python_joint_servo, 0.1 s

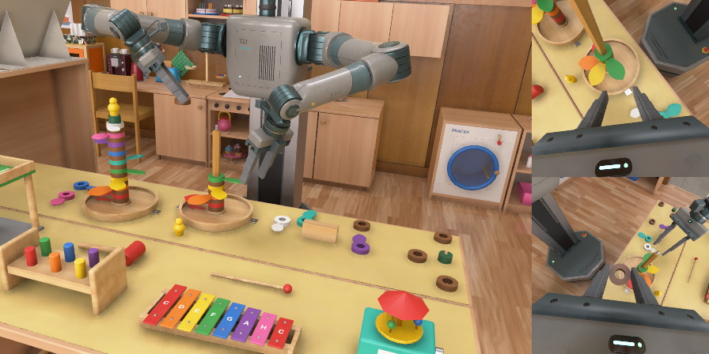R joints 100 37 -94 98 -48 73 -64, 541 -55 343, -32 53 -79, 86 51 -1, 48. L joints 94 46 -109 92 117 -65 106, 606 219 159, -15 -39 -91, -94 35 0, 59. Torso joints 521. Base. Camera 1709 724 639, -86 -36 -37, -40 91 4
right.servo_j([1.754, 0.643, -1.646, 1.712, -0.833, 1.268, -1.124])
right.gripper.move(0.048)
left.servo_j([1.642, 0.805, -1.901, 1.607, 2.043, -1.136, 1.844])
left.gripper.move(0.059)
torso.move(0.521)
base.move(0.000, 0.000, 0.000)

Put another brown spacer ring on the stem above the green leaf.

right.servo_j([1.764, 0.469, -1.648, 1.580, -0.822, 1.233, -1.093])
right.gripper.move(0.038)
left.servo_j([1.577, 0.855, -1.898, 1.510, 2.047, -1.281, 1.424])
